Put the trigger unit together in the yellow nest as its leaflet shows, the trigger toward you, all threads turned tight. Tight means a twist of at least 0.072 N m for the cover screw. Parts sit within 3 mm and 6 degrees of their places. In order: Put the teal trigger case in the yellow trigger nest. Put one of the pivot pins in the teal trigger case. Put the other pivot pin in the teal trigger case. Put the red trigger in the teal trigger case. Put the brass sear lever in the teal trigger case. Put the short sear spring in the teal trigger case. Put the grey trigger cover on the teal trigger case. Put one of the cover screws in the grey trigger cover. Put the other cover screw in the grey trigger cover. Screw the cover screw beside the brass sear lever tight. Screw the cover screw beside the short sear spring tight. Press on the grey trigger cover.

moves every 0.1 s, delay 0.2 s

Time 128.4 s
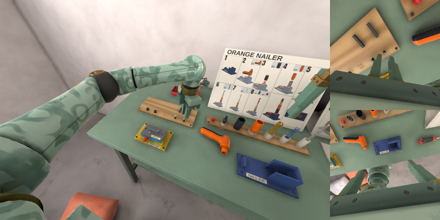C543 R581544289500600500592500460110e621511233 L525598347500600499533500406018e455548327 E524543

hold
L500506500500501500497
L500513500500501500497
L499515499
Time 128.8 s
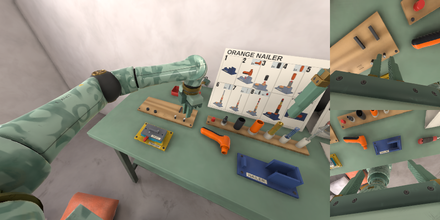C543 R581544289500600500592500460110e621511233 L526598347500600500536500407018e456548327 E524543

L499512499
L499506500
L500502499
hold
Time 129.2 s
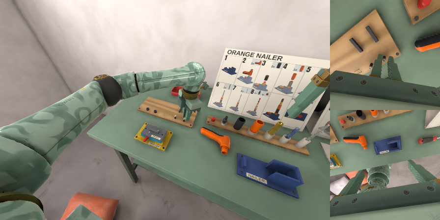C543 R581544289500600500592500460110e621511233 L526604347500600500535500406015e456551326 E524543

hold
L500499500500500500491
hold
hold
